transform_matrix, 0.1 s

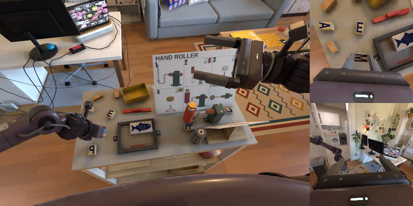R 405 -172 450, 48 87 -7, 87 -47 13, 110. L 436 195 59, 34 -16 -93, -43 -91 0, 44. Base. Head -8 56. Camera 124 -10 692, 55 -8 -83, -14 -99 0
right matrix: -0.081 0.873 0.480 0.405 0.125 -0.469 0.874 -0.172 0.989 0.131 -0.071 0.450; gripper: 0.110
left matrix: 0.839 -0.425 0.340 0.436 -0.394 -0.905 -0.160 0.195 0.376 0.000 -0.927 0.059; gripper: 0.044
base: 0.000 0.000 0.000
head: -0.140 0.976

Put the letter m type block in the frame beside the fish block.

right matrix: -0.081 0.874 0.480 0.406 0.125 -0.469 0.874 -0.173 0.989 0.131 -0.072 0.450
left matrix: 0.895 -0.274 0.353 0.435 -0.256 -0.962 -0.099 0.191 0.367 -0.002 -0.930 0.059; gripper: 0.034
